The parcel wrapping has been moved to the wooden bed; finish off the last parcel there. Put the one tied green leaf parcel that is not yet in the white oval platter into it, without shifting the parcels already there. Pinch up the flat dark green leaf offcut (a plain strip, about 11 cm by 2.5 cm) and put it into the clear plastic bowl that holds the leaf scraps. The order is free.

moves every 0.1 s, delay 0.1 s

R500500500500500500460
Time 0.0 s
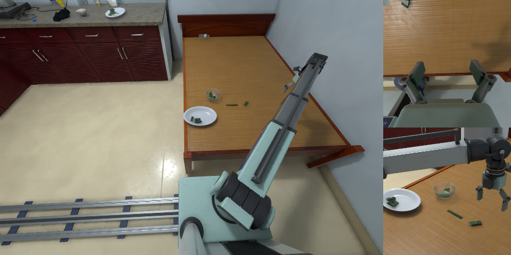C557 R677660430500600500600500506096e661605410

R493508505500503500460
R482519514500508500460
R470532522500513500460
R463540528500516500479
R459544531500516500500
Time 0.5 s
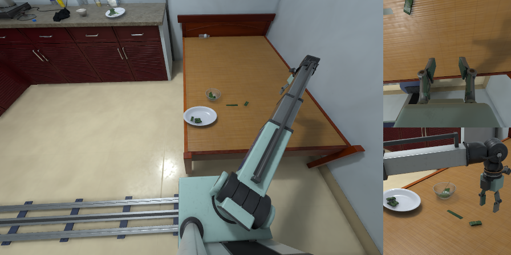C557 R669668436500600500600500494048e654612415

R458546532500516500500
R457546533500516500500
R457547532500517500500
R457547532500517500500
R457547532501517500500
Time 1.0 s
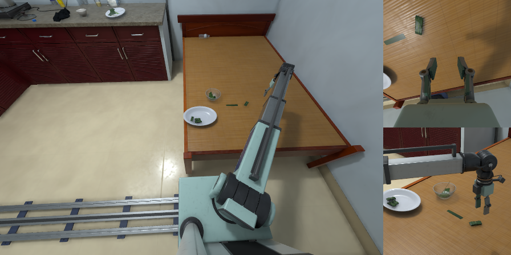C557 R649689450500600499595500468048e639629427

R458547532501516500500
R459548531501516500500
R462548529500516501500
R466546525500516500500
R474541520500512500500
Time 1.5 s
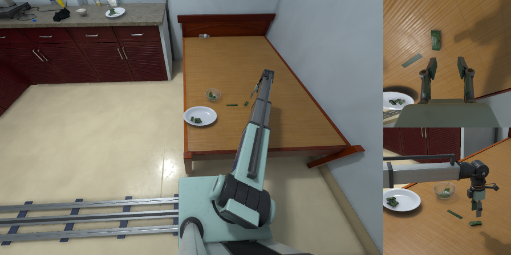C557 R635707461500600500586500449048e624647439

R482533513
R490522507
hold
R499505501
hold
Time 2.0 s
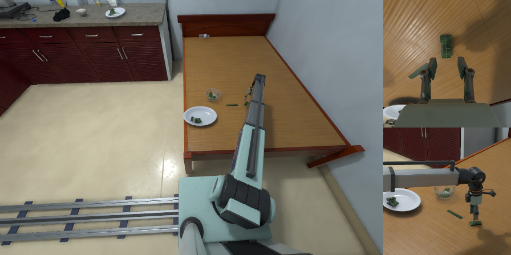C557 R630716464500600500583500444048e620655442

hold
hold
R502512503
R503524507
R504531507
R503529506500501500500
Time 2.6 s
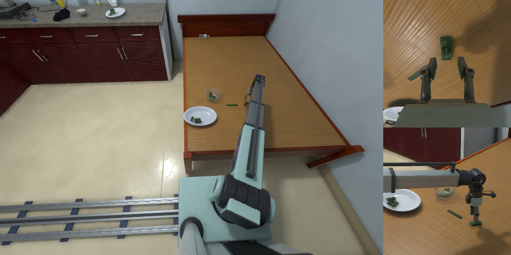C557 R630721466500600500583500444047e621660444

R502523503
R501517501
R500510500
hold
hold
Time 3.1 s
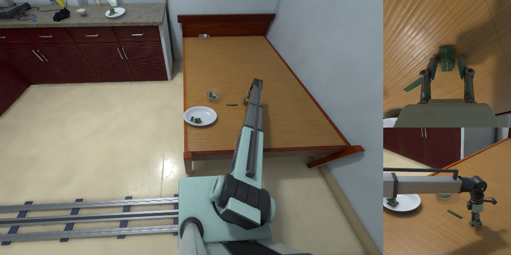C557 R631729467500600500582500443048e621666444

hold
hold
R500500500500500500478
hold
hold
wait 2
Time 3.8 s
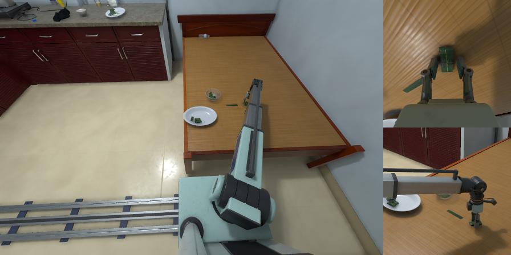C557 R631729467500600500582500443027e621666444

hold
R499494500
R498484500
R493473498
R487466495
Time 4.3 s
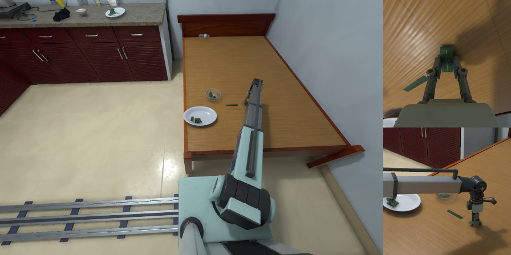C557 R631726467500600500582500443026e620663444

R485469494
R489480496
R494491498
hold
hold
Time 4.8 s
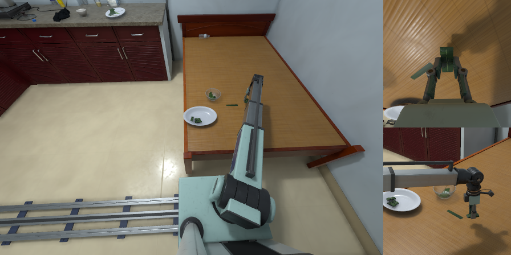C557 R626717465500600500582500443026e617656442

hold
R482498494500506501500
R463497488500512500500
R444495481500516500500
R436495478500518500500
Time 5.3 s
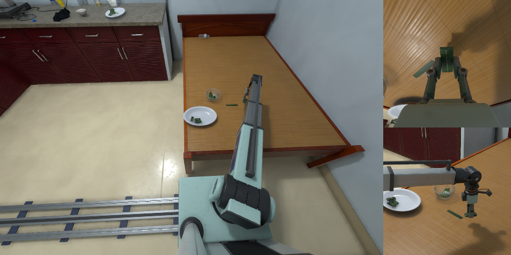C557 R619716463500600500578500437026e608655439

R432495476500518500500
R432495476500519500500
R431494476500519500500
R431494476500519501500
R431494476500519501500
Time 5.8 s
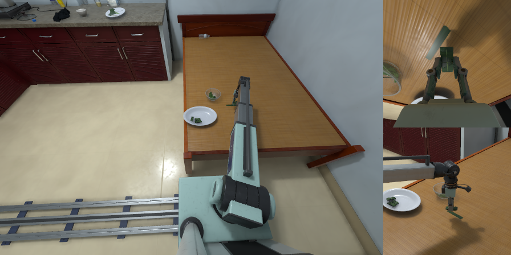C557 R592714453501600500559500419026e583652428

R431495476500519501500
R431494476500519500500
R430494476500518500500
R430495476500518500500
R431497476500518501500
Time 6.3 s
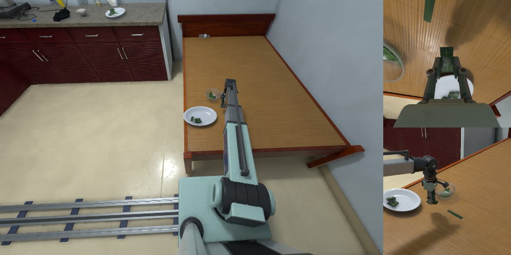C557 R560711441501600500533500405026e557650417

R431501476500519501500
R432506477500519501500
R436517478500519500500
R442527480500518500500
R457533485500515500500
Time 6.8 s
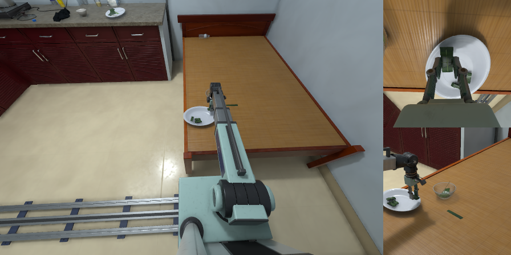C557 R535714433501600500509500400026e534653407

R472533490500510501500
R486528495500506501500
R494521498
R498513499
hold
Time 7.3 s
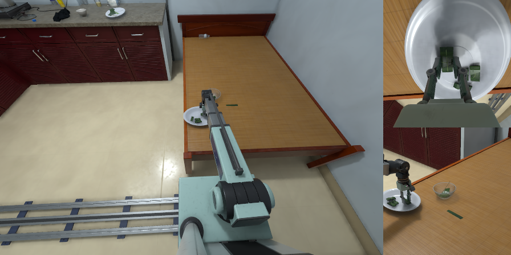C557 R526726429500600500497500400026e528663405

hold
hold
hold
R500500500500500500511
hold
hold
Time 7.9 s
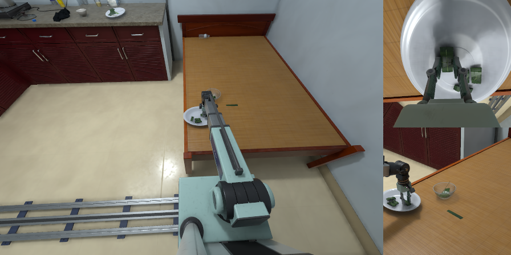C557 R526727429500600500497500400033e528663405

hold
hold
hold
R506482503
R514467507
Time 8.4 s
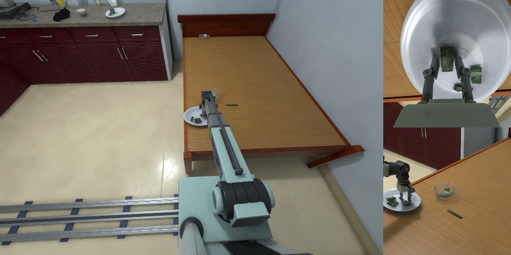C557 R526726429500600500497500400037e528662405

R530459515500499500500
R543465521499498500510
R555476527
R561487530
R564496531500499500500
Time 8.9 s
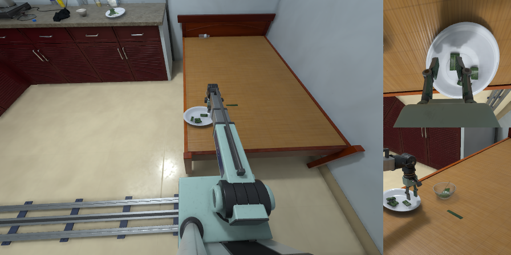C557 R541713437500600500498500400047e543651414

R565502531
R565505531500498499500
R565506531
R565507532500498499500
R564507531
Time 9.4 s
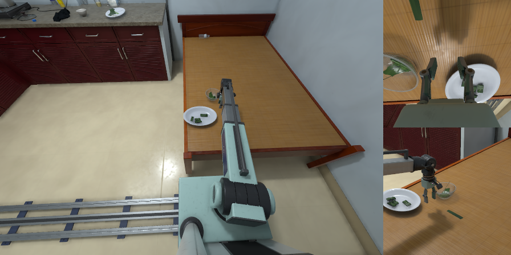C557 R567714450500600499500499400047e566653427

R560507529501498500500
R555506526
R544504521
R532503516
R519502509
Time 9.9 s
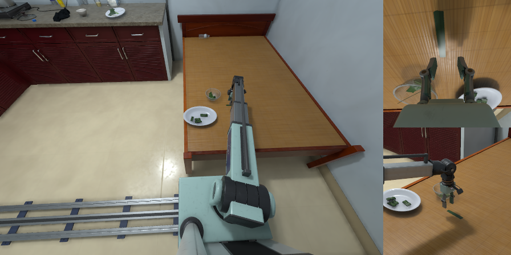C557 R590717461500600500502500400047e585655438

hold
hold
hold
hold
R505513501
R510525502
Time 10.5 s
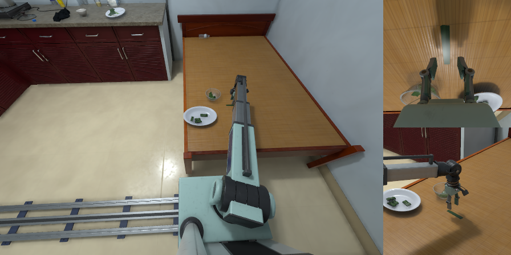C557 R593717463500600500502500400047e587656439

R511533502
R508531501
R504524500
R502518500
hold
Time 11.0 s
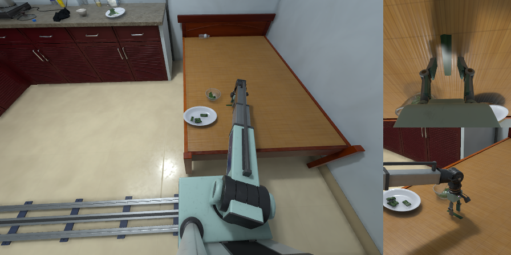C557 R596729463500600500502500400047e590667440

R500505500
hold
hold
R500503500500500500490
R500503500500500500490
R500503500500500500490
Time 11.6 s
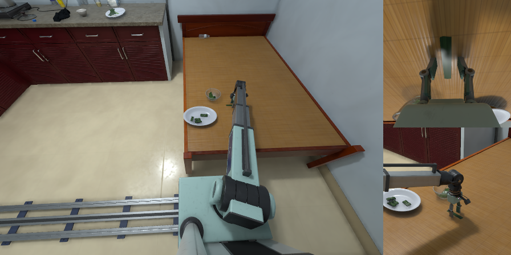C557 R597730463500600500502500400043e590667440

R500504501500500500490
R500504501500500500490
R500504500500500500490
R500505500500500500490
R500505500500500500490
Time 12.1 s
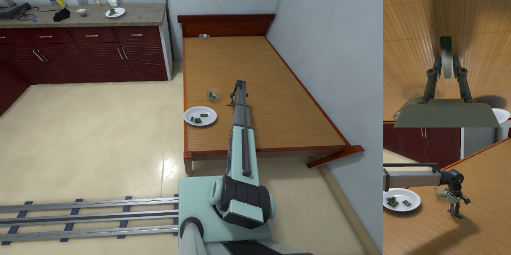C557 R597729464500600500502500400021e590667440

R500505501500500500491
R499504501500500500493
hold
hold
R500504500500500500495
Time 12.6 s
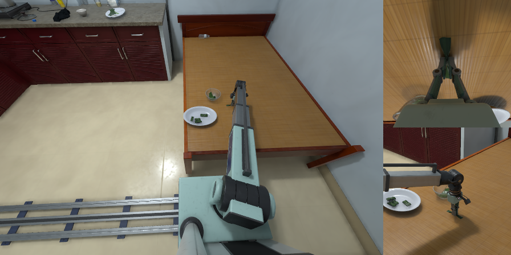C557 R597729464500600500502500400005e590667440

hold
hold
hold
R499496500
R498483501
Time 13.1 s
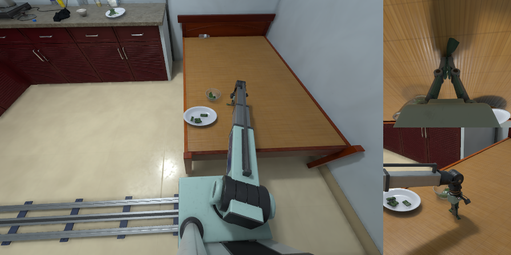C557 R597729464500600500502500400002e590667440

R493468503
R487455507
R485460508
R490473506
hold
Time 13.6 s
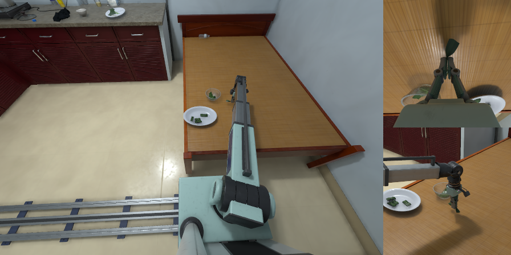C557 R593716465500600500502500400002e586654442

hold
R499499500
hold
R498498500
R490488504500503500500
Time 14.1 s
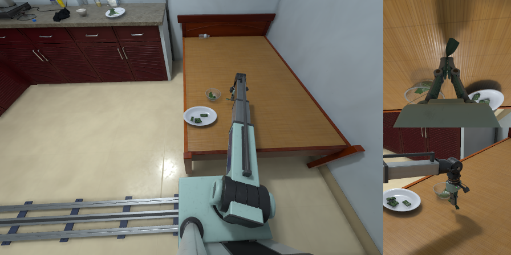C557 R592715466500600500502500400002e586653442

R480477509500506500500
R466471515500509500500
R456472520500510500500
R449475523500511500500
R445480525500511500500
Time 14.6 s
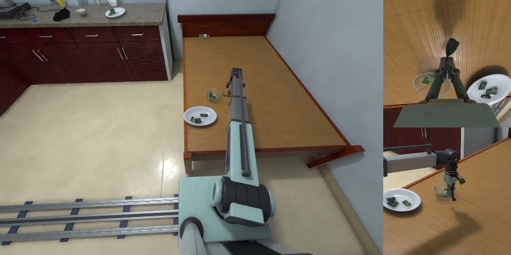C557 R578704471500600500491500400002e574645447

R443485525500511500500
R442493526500510500500
R445507524500510501500
R451523522500510501500
R463537516500508500500
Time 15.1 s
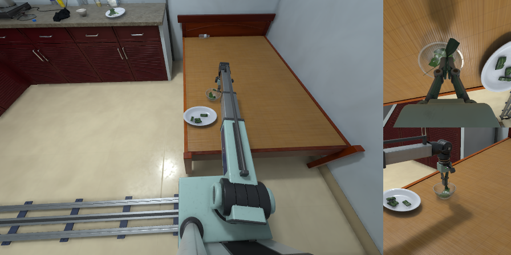C557 R556704481500600500476500403002e554644457

R475543511500506500500
R486541506
R493533503
R497520501
R500510500
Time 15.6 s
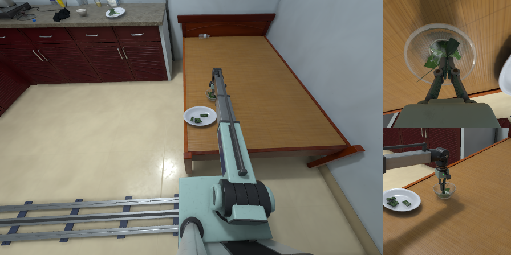C557 R549718484500600500471500404002e548657460

hold
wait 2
R500500500
R500500500500500500530
hold
hold
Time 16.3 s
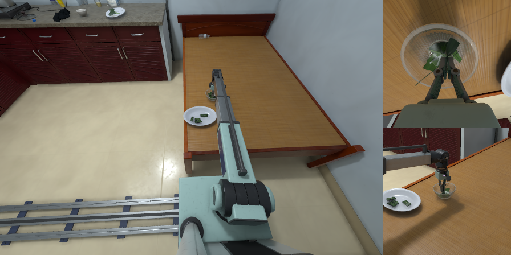C557 R549719484500600500471500404007e548658460

hold
hold
hold
R500493500
R500480499
R500465497500500500540
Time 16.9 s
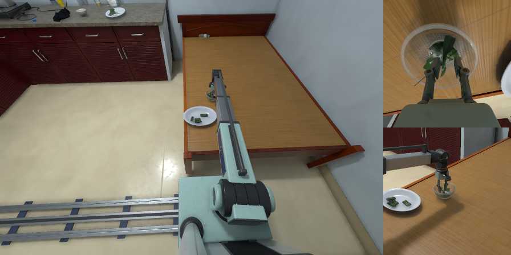C557 R549718484500600500471500404032e548656460

R500454494500500500540
R499449490500500500540
R499447485500500500540
R499450480500500500540
R499455477500500500540
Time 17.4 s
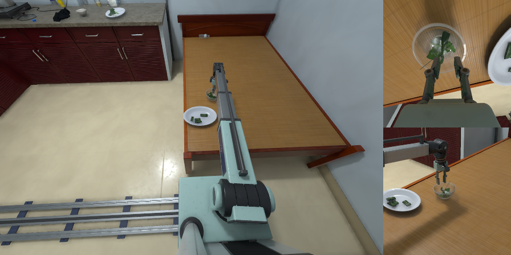C557 R549699481500600500471500404032e548638455

R499466479500500500540
R499480486500500500540
hold
hold
hold
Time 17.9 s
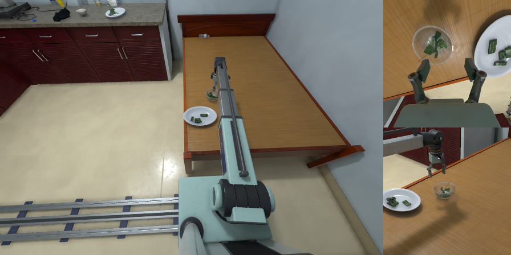C557 R548688474500600500471500404095e548630449

hold
hold
hold
hold
hold
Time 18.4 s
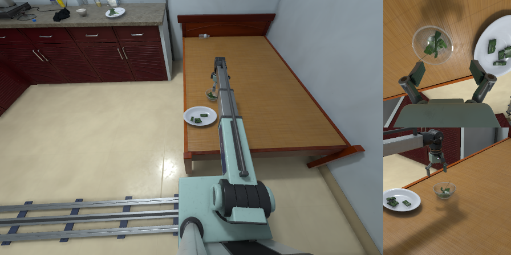C557 R548688474500600500471500404096e548630449

hold
hold
hold
hold
hold
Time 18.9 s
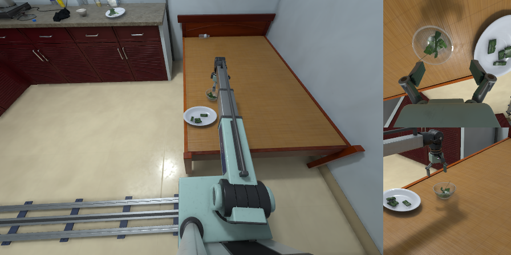C557 R548688474500600500471500404096e548630449

done
